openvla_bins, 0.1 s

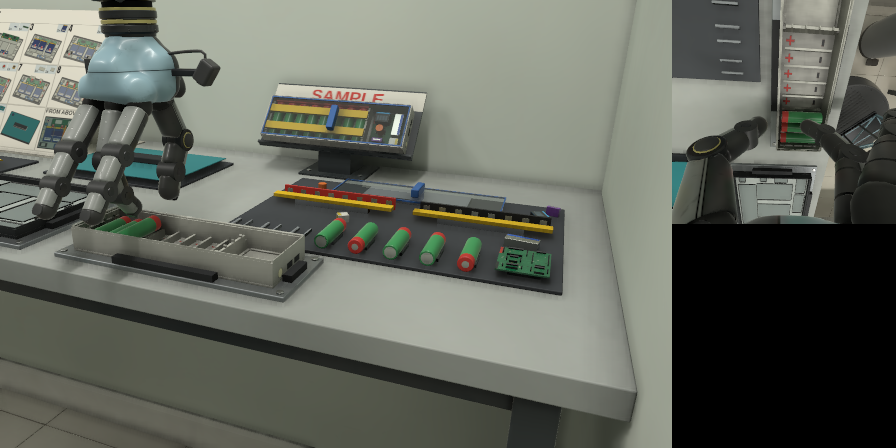R -222 -40 689, 2 95 32, -35 30 -88, 44, tips 0 -35 176, 30 125 157, 0 33 178, -30 125 157. Base. Camera 269, 2 -94 -34

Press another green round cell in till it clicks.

128 128 128 128 128 128 75 128 128 128 128 128 128 128 128 128 128 128 128 128 128 128
